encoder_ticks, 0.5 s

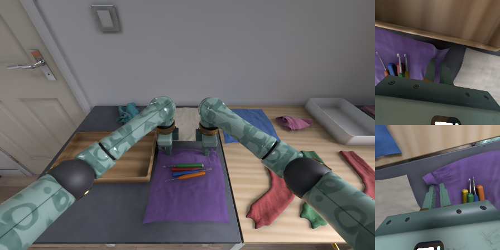R joints 69 10 -57 72 95 -126 2, 575 -76 13, 1 0 -100, -100 -1 -1, 12. L joints 68 9 -53 70 93 -128 1, 581 76 13, 1 -1 -100, 100 0 1, 13. Torso joints 241. Base. Head 0 42. Camera 191 0 501, 74 0 -67, 0 -100 0
2836,2164,1402,2869,3124,610,2070,12,2823,2147,1443,2848,3100,596,2056,13,241,0,0,2048,2047,2526

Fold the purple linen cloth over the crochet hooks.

2828,2172,1399,2889,3125,610,2079,5,2815,2154,1439,2865,3105,593,2065,0,240,0,0,2048,2046,2526
